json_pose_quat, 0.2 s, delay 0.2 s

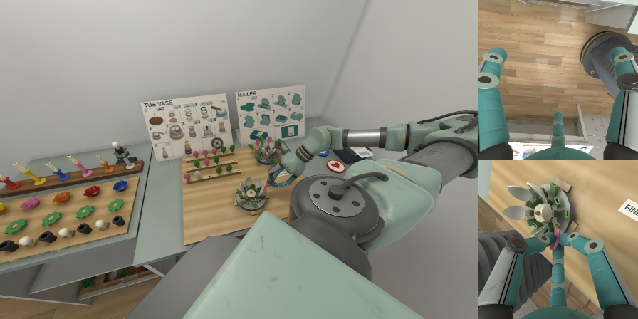R 219 -449 103, 38 43 -82, -51 -64 -57, 3, tips 0 -12 146, 7 4 145, -7 4 145. L 553 333 340, 0 0 -100, 0 -100 0, 142, tips 0 82 147, 71 -41 147, -71 -41 147. Base. Head -51 45. Camera 75 -64 610, 45 -55 -70, -77 -63 0
{"right": {"position": [0.219, -0.449, 0.103], "rotation": [0.277, -0.899, 0.320, -0.112], "gripper": 0.003, "thumb": [0.000, -0.012, 0.146], "index": [0.007, 0.004, 0.145], "middle": [-0.007, 0.004, 0.145]}, "left": {"position": [0.553, 0.333, 0.340], "rotation": [0.000, 1.000, 0.000, -0.001], "gripper": 0.142, "thumb": [0.000, 0.082, 0.147], "index": [0.071, -0.041, 0.147], "middle": [-0.071, -0.041, 0.147]}, "base": [0.000, 0.000, 0.000], "head": [-0.887, 0.777]}

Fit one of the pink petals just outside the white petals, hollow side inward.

{"right": {"position": [0.221, -0.446, 0.095], "rotation": [0.276, -0.899, 0.322, -0.106], "gripper": 0.000, "thumb": [0.000, 0.002, 0.138], "index": [0.000, -0.007, 0.138], "middle": [0.001, -0.006, 0.138]}, "left": {"position": [0.554, 0.333, 0.340]}}
